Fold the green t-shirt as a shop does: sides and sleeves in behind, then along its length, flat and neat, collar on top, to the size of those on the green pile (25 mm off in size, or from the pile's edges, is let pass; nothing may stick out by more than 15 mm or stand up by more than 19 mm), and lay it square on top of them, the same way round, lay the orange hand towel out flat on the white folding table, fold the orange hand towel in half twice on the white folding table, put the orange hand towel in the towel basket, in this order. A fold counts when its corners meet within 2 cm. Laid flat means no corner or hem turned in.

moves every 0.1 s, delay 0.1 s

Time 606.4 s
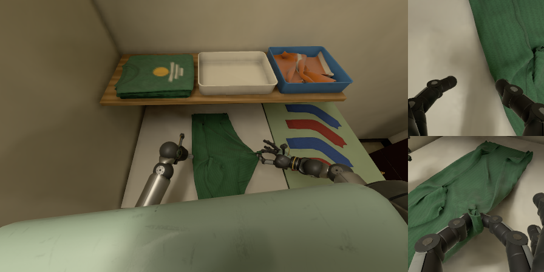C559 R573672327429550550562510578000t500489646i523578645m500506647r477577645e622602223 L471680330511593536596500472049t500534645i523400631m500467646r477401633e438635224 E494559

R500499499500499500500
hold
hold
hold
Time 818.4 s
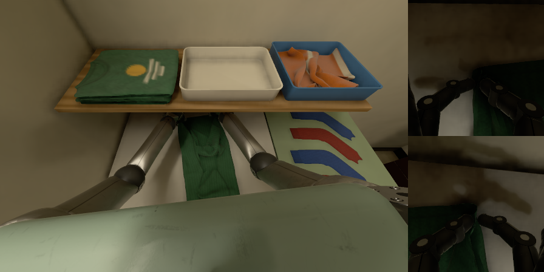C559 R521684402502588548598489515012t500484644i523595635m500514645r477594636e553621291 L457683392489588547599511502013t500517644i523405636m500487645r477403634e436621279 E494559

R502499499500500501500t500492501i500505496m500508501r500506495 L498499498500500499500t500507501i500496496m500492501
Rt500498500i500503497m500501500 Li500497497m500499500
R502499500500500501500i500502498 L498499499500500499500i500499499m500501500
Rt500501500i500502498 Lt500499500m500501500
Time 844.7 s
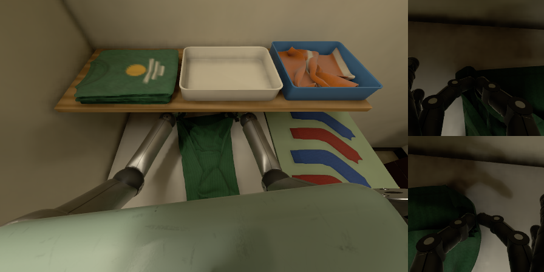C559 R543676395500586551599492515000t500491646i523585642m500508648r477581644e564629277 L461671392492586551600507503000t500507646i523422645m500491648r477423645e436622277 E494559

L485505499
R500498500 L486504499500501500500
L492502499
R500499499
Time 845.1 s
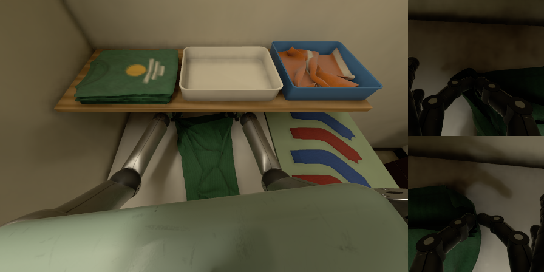C559 R543675396500586551599492515000t500491646i523585642m500508648r477581644e564628278 L454673393493586551600507502000t500507646i523422645m500491648r477423645e433623276 E494559

hold
L500499499
hold
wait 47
R498494498501500500500
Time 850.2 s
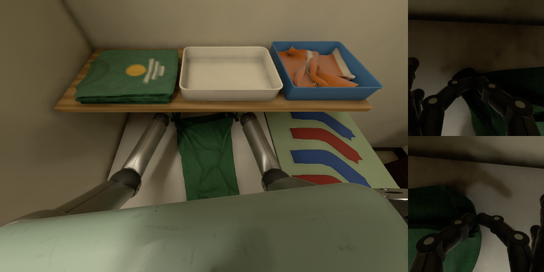C559 R543676396500586551599492515000t500491646i523585642m500508648r477581644e564628278 L454673393493586551600507502000t500507646i523422645m500491648r477423645e433623276 E494559

R497489497503499501500e504501497
R497486496504499501500
R498486496505500502500
R497486496505500502500
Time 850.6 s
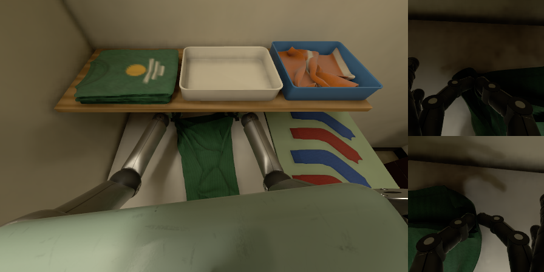C559 R542670395498583555599493515000t500491646i523585642m500508648r477581644e565629275 L454673393493586551600507502000t500507646i523422645m500491648r477423645e433623276 E494559

R497485496505499502500
R497486497505499502500
R497489497504500502500
R498492498
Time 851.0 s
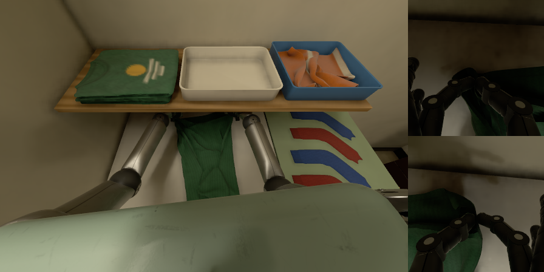C559 R541665394495579561599494515000t500491646i523585642m500508648r477581644e565631271 L454673393493586551600507502000t500507646i523422645m500491648r477423645e433623276 E494559

R499497499501500500500
R500499499
hold
hold
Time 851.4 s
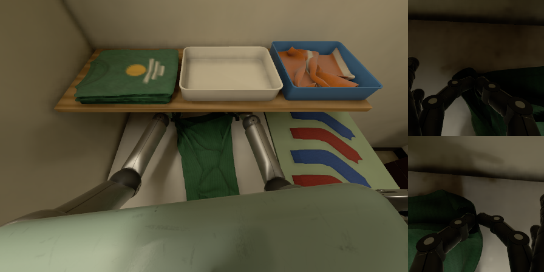C559 R540664393495579561599494515000t500491646i523585642m500508648r477581644e565631271 L454673393493586551600507502000t500507646i523422645m500491648r477423645e433623276 E494559

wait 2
R501505499498500499500
R502511499496500498500
R502515498495500498500
R502516497495501498500
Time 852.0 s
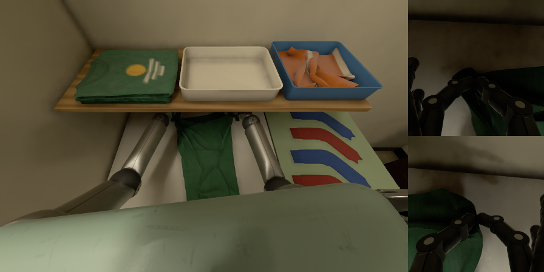C559 R541667393496581559599493516000t500491646i523585642m500508648r477581644e565631272 L454673393493586551600507502000t500507646i523422645m500491648r477423645e433623276 E494559

R501516496495501497500
R501516495496500497500
R501516493496500497500
R501516492496501497500
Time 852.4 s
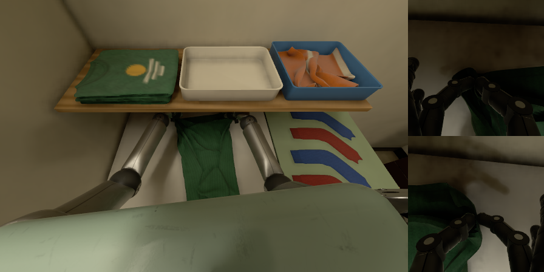C559 R542675392500585553598491515000t500491646i523585642m500508648r477581644e566630274 L454673393493586551600507502000t500507646i523422645m500491648r477423645e433623276 E494559

R501513492496501498500
R500511492497500498500
R500506495
hold
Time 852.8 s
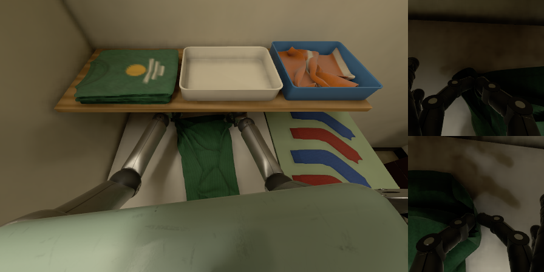C559 R542681389503588548598488515000t500491646i523585642m500508648r477581644e567630274 L454673393493586551600507502000t500507646i523422645m500491648r477423645e433623276 E494559

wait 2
Rt500531479i500501499m500455464r500501499
R499499499500500501500t500515490i500508495m500474483r500509495
Rt500493498i500510493m500502497r500517489
R500499499500500501500t500484499i500515488m500516499r500518488
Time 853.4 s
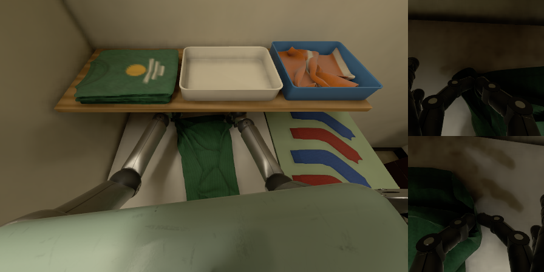C559 R542682389503588548598489515000t500490645i523589640m500508647r477585642e566630274 L454673393493586551600507502000t500507646i523422645m500491648r477423645e433623276 E494559

Rt500482500m500519500r500514489
R500499499500500501500t500485501i500510491r500508493
Rt500493501m500507501
R500499499500500501500t500498500i500507494m500501500
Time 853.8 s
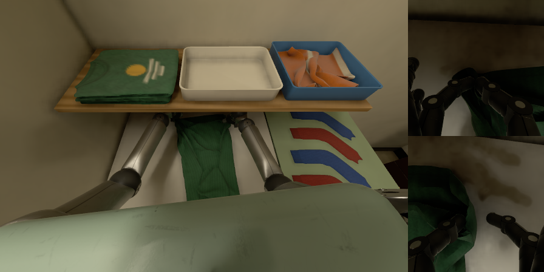C559 R542682389502588548598490515032t500474645i523597634m500525646r477601630e565630273 L454673393493586551600507502000t500507646i523422645m500491648r477423645e433623276 E494559

R500499499i500507494
Rt500501500i500504496m500499500
hold
R500499499500500501500
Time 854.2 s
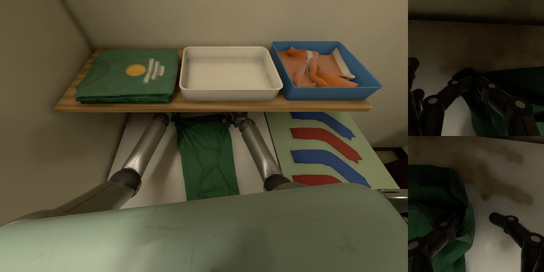C559 R542682389501588548598491515033t500474645i523602630m500525647r477602629e565630273 L454673393493586551600507502000t500507646i523422645m500491648r477423645e433623276 E494559

hold
hold
hold
R501491500
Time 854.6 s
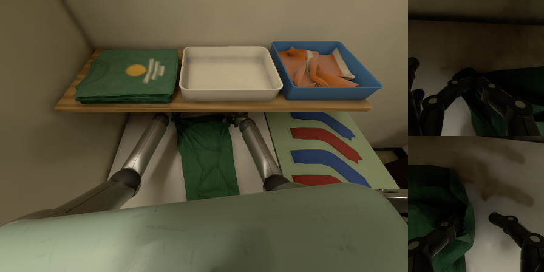C559 R542682389500588548598491515032t500474645i523602629m500524647r477602629e564630273 L454673393493586551600507502000t500507646i523422645m500491648r477423645e433623276 E494559

R502484501499500501500
R501483503
R499485505
R496487508500500501500
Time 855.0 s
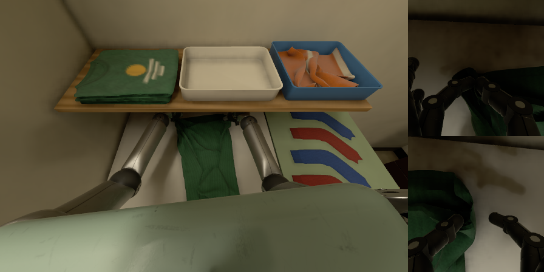C559 R543677389499588547599492515032t500474645i523602629m500524647r477602629e563630274 L454673393493586551600507502000t500507646i523422645m500491648r477423645e433623276 E494559

R493488510499500501500
R489491512
R486493513
R484495513499500501500
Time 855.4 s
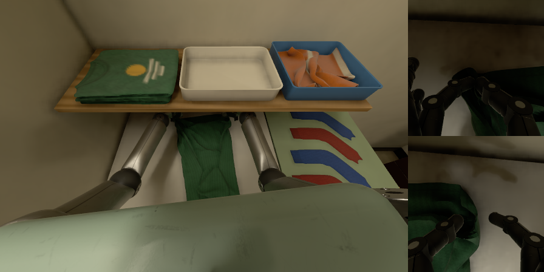C559 R539672395499589546599494516032t500474645i523602629m500524647r477602629e560627281 L454673393493586551600507502000t500507646i523422645m500491648r477423645e433623276 E494559

R486496513
R491497507
hold
R500499499
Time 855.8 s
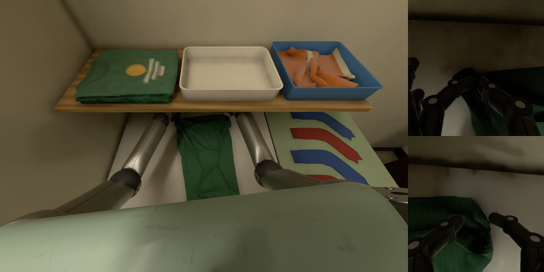C559 R534671399498589545599495516032t500474645i523602629m500524647r477602629e558625285 L454673392493586551600507502000t500507646i523422645m500491648r477423645e433623275 E494559

hold
hold
R502505500e503498503
R504510501500501501500e504498504
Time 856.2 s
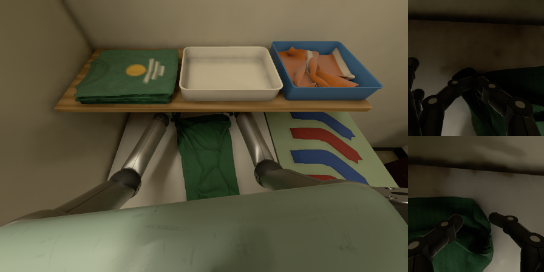C559 R535671399498589545599495516032t500474645i523602629m500524647r477602629e557625285 L454673392493586551600507502000t500507646i523422645m500491648r477423645e433623276 E494559

R506513502
R505515501500500502500
R502515500
R500516499
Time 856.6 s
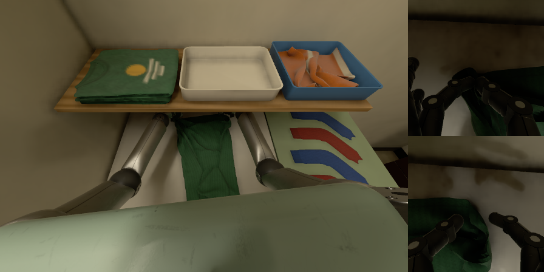C559 R536677400497589545599496515032t500474645i523602629m500524647r477602629e558625286 L454673392493586551600507502000t500507646i523422645m500491648r477423645e433623276 E494559

R500515499500500501500
R501512499
R500507499
hold
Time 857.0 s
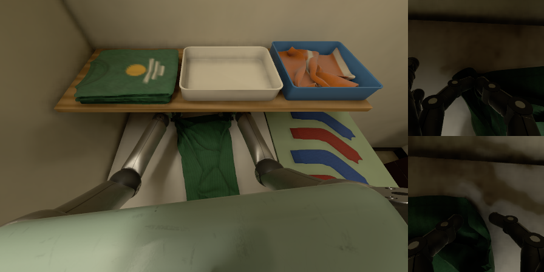C559 R537684400495589545599498515032t500474645i523602629m500524647r477602629e558625286 L454673392493586551600507502000t500507646i523422645m500491648r477423645e433623276 E494559

hold
hold
Rt500501500m500498500
R501499499501500498500t500505500m500495500
R502498499501500497500
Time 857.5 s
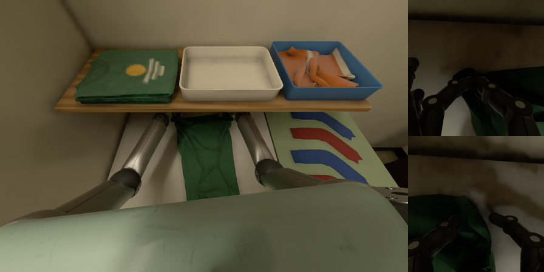C559 R537684400495589545599498515032t500474645i523602629m500524647r477602629e558625286 L454673393493586551600507502000t500507646i523422645m500491648r477423645e433623276 E494559

R502498499501500497500m500495500
Rt500505500m500495500
R501499499500500498500m500495500
R501499499500500497500t500504500m500495500
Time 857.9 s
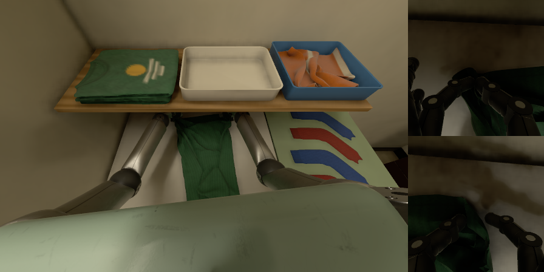C559 R537684400499589546599494515020t500480645i523602629m500518647r477602629e560625286 L454673393493586551600507502000t500507646i523422645m500491648r477423645e433623276 E494559

R501499500501500497500t500504500m500495500
R501499499501500497500t500504500m500495500
R502498499500500497500t500504500m500495500
R502498499500500497500t500504500m500495500
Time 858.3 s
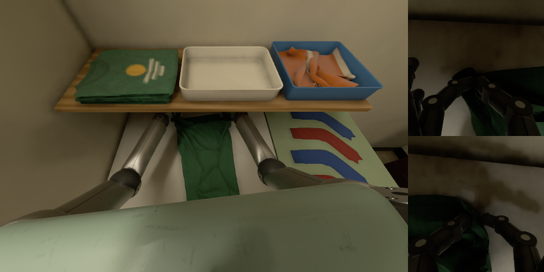C559 R538684400503588547598489515010t500484645i523602629m500512647r477602629e561624287 L454673393493586551600507502000t500507646i523422645m500491648r477423645e433623276 E494559

Rt500504500m500495500
R500499499501500499500t500504500m500495500
Rt500504500m500495500
R500499499500500499500t500504500m500494500
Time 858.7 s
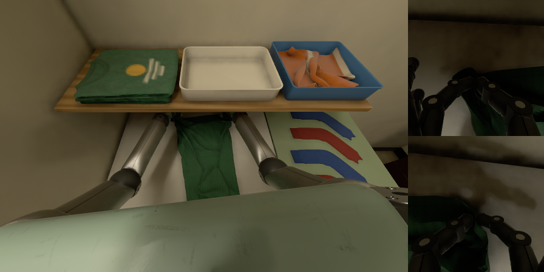C559 R539684401505588547598487515002t500488645i523602629m500507647r477602629e562624287 L454673392493586551600507502000t500507646i523422645m500491648r477423645e433623276 E494559

Rt500505500m500494499
Rt500506500m500494499
Rt500503499m500495498
Rt500515492i500498502m500476487r500497503
Rt500527484i500496504m500459471r500495504
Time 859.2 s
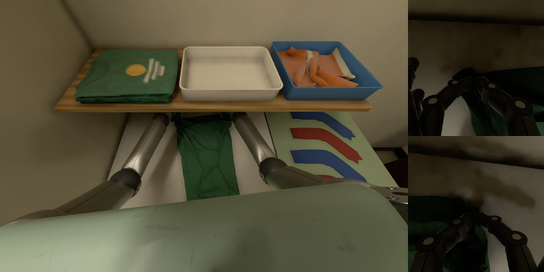C559 R539684401506588547598486515000t500489646i523602629m500506648r477602629e562624287 L454673392493586551600507502000t500507646i523422645m500491648r477423645e433623276 E494559

Rt500535477i500494505m500451458r500494505
Rt500534477i500494505r500494505
Ri500494505m500453459r500494505
R501499499i500494505r500493505 L498499499
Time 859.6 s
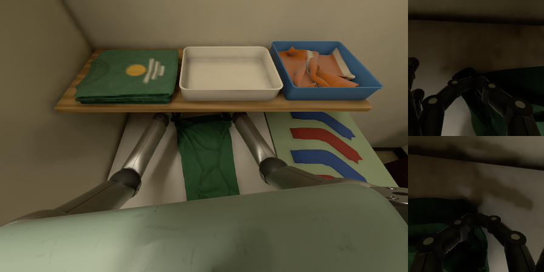C559 R538684401505588547598486515000t500491645i523597634m500504647r477597634e562624287 L454673393493586551600507502000t500507646i523422645m500491648r477423645e433623276 E494559

R500495501501500501500t500530480i500493505r500493505 L496498498
R501493502i500493505r500493504 L494498497499501500500
R502493502501500501500i500496503r500493504 L494498497
R502492503501500501500i500496502r500493504 L494498498
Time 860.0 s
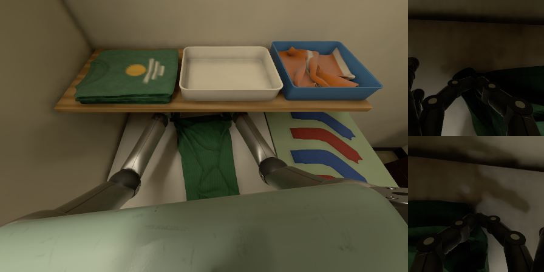C559 R539683401505588547598487515000t500493644i523590639m500504648r477589639e562624287 L453673392493586550600507501000t500507646i523422645m500491648r477423645e433623275 E494559

R502492503501500502500i500498501r500493504 L493498498
R503491504r500494503 L492498497
R503491503501500501500i500497501 L492498496
R504491503502500501500r500497501 L491499496
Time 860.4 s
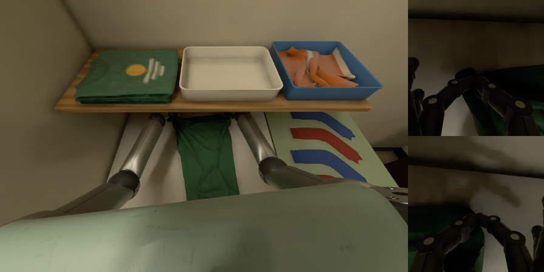C559 R540679403502587548598489515000t500493644i523587641m500504648r477580644e561624288 L450672391493586550600507501000t500507646i523422645m500491648r477423645e432624274 E494559

R504493503502500502500i500496502r500498501 L492500497
R505493503i500495502 L493500497
R504493503502500501500i500495502 L494500497
R505494503 L493500497
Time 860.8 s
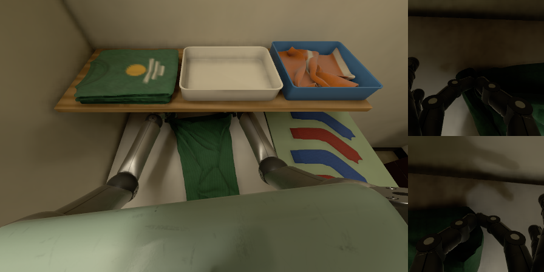C559 R542677405501587550598491515000t500493644i523582643m500504648r477578645e561624287 L447673390493586550600507501000t500507646i523422645m500491648r477423645e431624273 E494559

R505495502501500501500i500497501 L494500497
R504495501501500501500 L496500497
R501497500
hold
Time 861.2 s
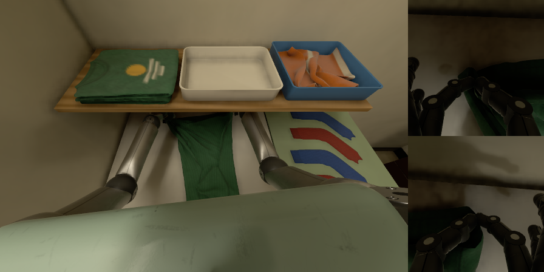C559 R544675406499585552599492515000t500493644i523578645m500504648r477578645e562624287 L444673389493586550600507501000t500507646i523422645m500491648r477423645e430625271 E494559

hold
hold
hold
hold
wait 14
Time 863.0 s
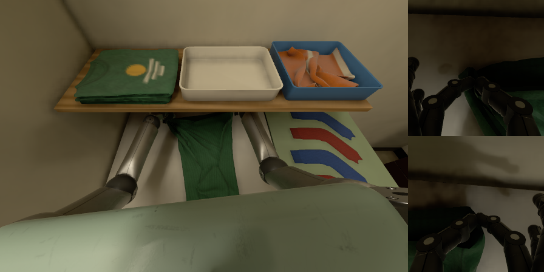C559 R544675406499585552599492515000t500494643i523577645m500505648r477578645e562624287 L444673389493586550600507501000t500507646i523422645m500491648r477423645e430625271 E494559

hold
hold
hold
hold
hold
hold
hold
hold
hold
hold
hold
hold
hold
hold
Rm500452458
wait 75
L499499499
R503498499 L498499497
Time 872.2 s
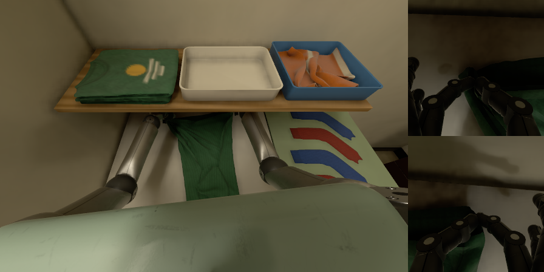C559 R544675406499585552599492515000t500494643i523577645m500505648r477578645e562624287 L444673389493586550600507501000t500507646i523422645m500491648r477423645e430625271 E494559

R506497498 L496498496
R507497498 L495498495
R508497498 L494498495500500499500
R508497498 L493498495
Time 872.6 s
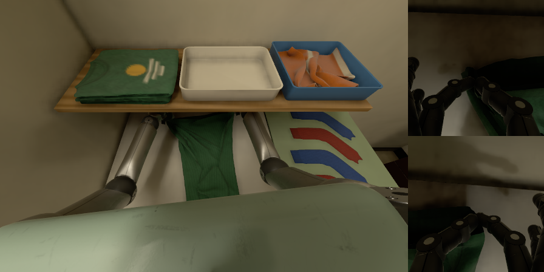C559 R546674406499585552599492515000t500494643i523577645m500505648r477578645e562624287 L443673388494586550600507501000t500507646i523422645m500491648r477423645e429625270 E494559

R508497498500499499500 L494498495500500500500
R507497498 L494498495
R507497498 L495499496
hold
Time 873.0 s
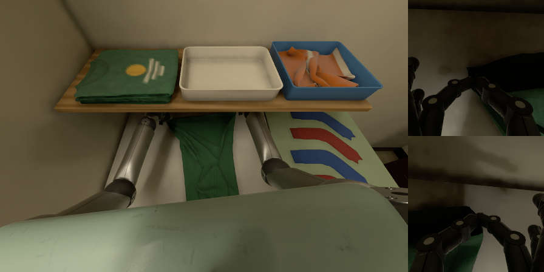C559 R549673406500585552598491516000t500494643i523577645m500505648r477578645e563624286 L440672386494587550600506501000t500507646i523422645m500491648r477423645e429626268 E494559

L499499499
R500499499
hold
hold
hold
hold
hold
hold
hold
hold
hold
hold
hold
hold
hold
hold
hold
hold
hold
hold
hold
hold
hold
Rm500452457
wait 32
R499503499 L501503500
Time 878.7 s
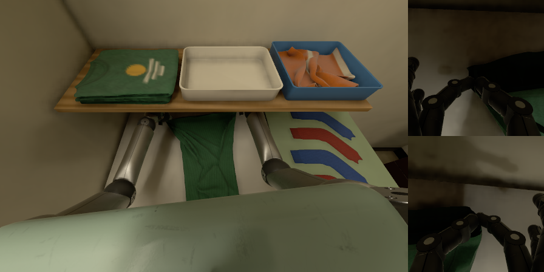C559 R550673406500585552598491516000t500495643i523577645m500505648r477578645e564624286 L440672386494587550600506501000t500507646i523422645m500491648r477423645e429626268 E494559

R498508499 L502507500
R498509499 L503508500
R498508498 L504508500501499501500
R499508495e503499501 L505508498500499501500
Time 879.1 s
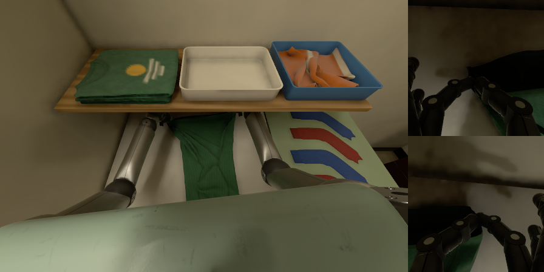C559 R549676406500585552598491516000t500495642i523577645m500505648r477578645e564624286 L441675386494587550600507501000t500507646i523422645m500491648r477423645e429626268 E494559

R500508492499500500500 L506508495
R501506489 L507507492500500501500
R500505486499501499500 L507507489499500502500
R499505485498501498500 L506505488499500502500e495501497
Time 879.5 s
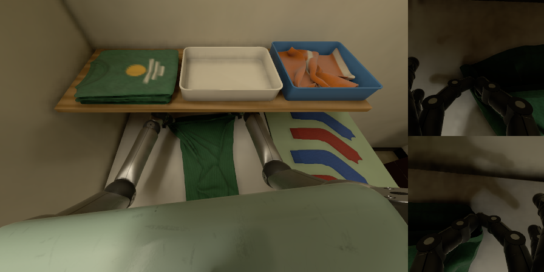C559 R549680403500586551598491516000t500495642i523577645m500505648r477578645e565625284 L443679385492587549600508502000t500507646i523422645m500491648r477423645e429627267 E494559

R499504486 L506505488
R500503487499500499500 L506505489499500501500
R500502488499500499500 L506503491499500502500
R499501489499500499500 L506501492499500502500
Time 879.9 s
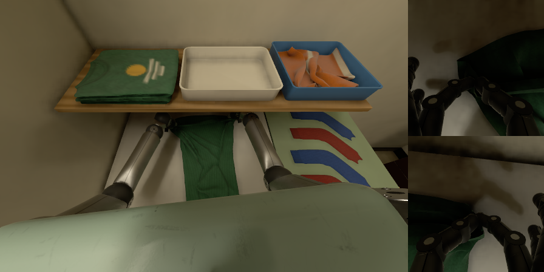C559 R549682397502587549598489515000t500495642i523577645m500505648r477578645e566627280 L446682380490587548599510502000t500507646i523422645m500491648r477423645e427627265 E494559

R499501490499500499500 L505501492499500501500
R499501494 L503501495
L501500498
R500499499
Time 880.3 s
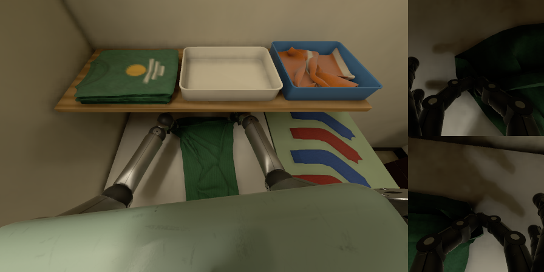C559 R549683394503587548598488515000t500495642i523577645m500505648r477578645e567628277 L448683378488588547599512502000t500507646i523422645m500491648r477423645e427628264 E494559

hold
hold
hold
hold
hold
hold
hold
hold
hold
hold
hold
hold
hold
hold
hold
hold
hold
hold
Rt500527482
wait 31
Rm500452458
Rt500522486i500503499m500457465r500503499 Lt500470480i500497498m500543467r500497499
Rt500504496i500511495m500481485r500513493 L500499499500500499500t500490492i500487493m500521487r500488494
R500499499500500501500t500484502i500518490m500510497r500514492 Lt500513498i500486492m500493497r500479487
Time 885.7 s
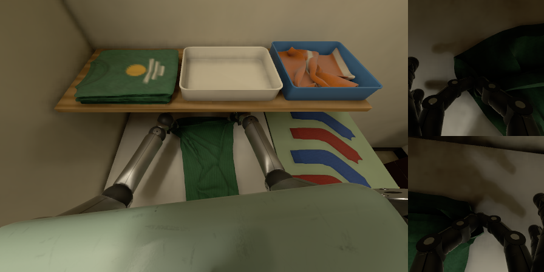C559 R549683393503588548598488515000t500495642i523579644m500506649r477580645e567628277 L448683378489588547599512502000t500507646i523421645m500491648r477421645e427628264 E494559

Rt500478503i500518489m500519498r500519487 L500499499500500499500t500519499i500482489m500484499
R500499499500500501500t500475504i500513491m500520499r500515488 Lt500522500i500485489m500480500r500487491
R500499499500500501500t500484502i500510492m500515500 L500499499500500499500t500515500m500485501r500492494
R500499499500500501500t500493500m500506500 Lt500506500m500494501r500495496
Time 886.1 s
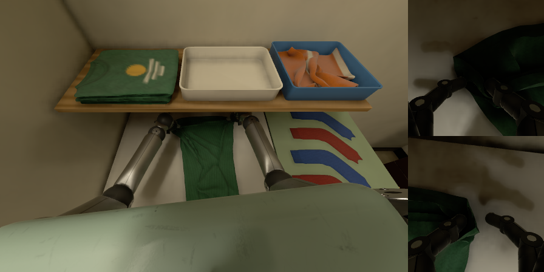C559 R549683394502588548598490515029t500476645i523598633m500523646r477599632e566629277 L448683378490588547599511502029t500524645i523401632m500477646r477401632e427628264 E494559

R500499499500500501500t500499500r500502498 L500499499500500499500i500496496
Rt500501500m500499501r500501500 Li500496496m500501500
Rr500500501 L500499499500500499500i500497497m500501500
R500499499500500501500r500500501
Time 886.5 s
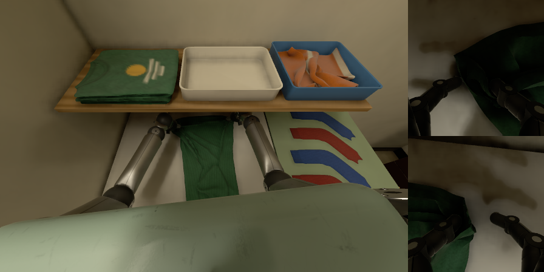C559 R549683394501588548598491515035t500473645i523603629m500526647r477603628e565629277 L448682378491588547600509502035t500527645i523401632m500474647r477398629e428628263 E494559

hold
Li500497498
Rr500501499
Li500496496
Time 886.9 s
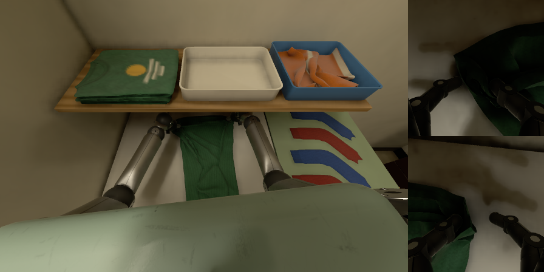C559 R549683393500588548598492515034t500473645i523603629m500525647r477601630e565629277 L448682378491588547600509502035t500527645i523400632m500475647r477398629e428628263 E494559

hold
hold
R500492499 L499494499i500499499
R500485500 L499489499500500499500
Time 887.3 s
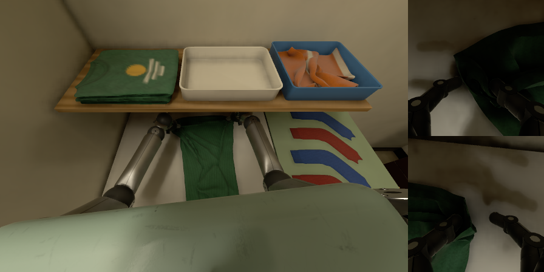C559 R549682393500588548599492515034t500473645i523603629m500525647r477601630e565629276 L448682378491588547600509502035t500527645i523397629m500475647r477398629e428628263 E494559

R499483500499500501500 L498486499
R498483500 L498486500501500499500
R496483501 L498486502501500499500
R494485501500500501500 L497488502500499499500
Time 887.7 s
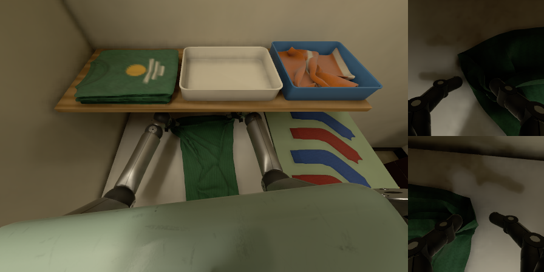C559 R548676394499588547599493515034t500473645i523603629m500525647r477601630e563629277 L447677378493588547600507502035t500527645i523397629m500475647r477398629e429629263 E494559

R490486502 L495488505500498499500
R486488501 L493490507500498499500
R483490501 L492493508
R484493501500500501500 L492494507500499499500
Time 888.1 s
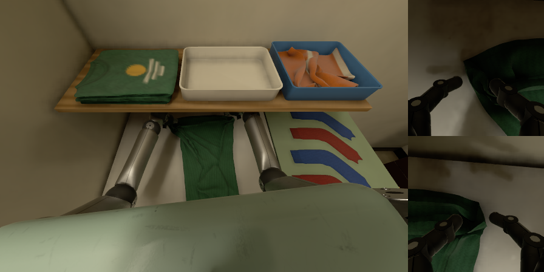C559 R544670395498588547599494515034t500473645i523603629m500525647r477601630e561628279 L445673381493588547600506504035t500527645i523397629m500475647r477398629e430628264 E494559

R490496500 L495495505
L499498501
hold
hold
